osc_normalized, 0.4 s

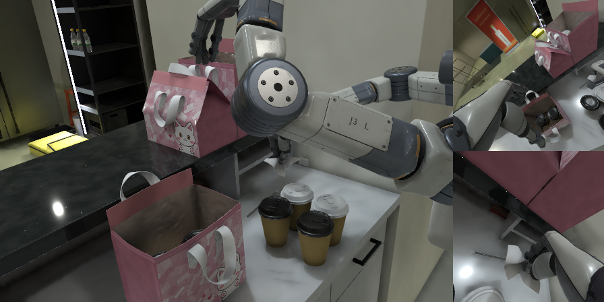R 567 -113 181, 12 -10 -99, 96 -23 15, 0, tips 14 36 125, 21 49 125, 4 47 126, -13 47 121, -27 49 109. L 435 204 547, 0 0 -100, -100 0 0, 96, tips 15 12 123, 21 -106 124, 4 -106 125, -13 -107 122, -28 -104 102. Camera -41 711 672, 65 -64 -41, -73 -68 -8

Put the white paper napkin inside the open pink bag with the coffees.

[-0.031, 0.514, 0.278, 0.041, -0.107, 0.387, 1.00, 0.000, 0.000, 0.000, 0.000, 0.000, 0.000, 0.000, 0.000, 0.000, 0.000, 0.000, 0.000, 0.000, 0.000, 0.000, 0.000, 0.000, 0.000, 0.000, 0.000, 0.000, -1.00, 0.000, 0.000, 0.000, 0.000, 0.000, 0.000, 0.000, 0.000, 0.000, 0.000, 0.000, 0.000, 0.000, 0.000, 0.000]
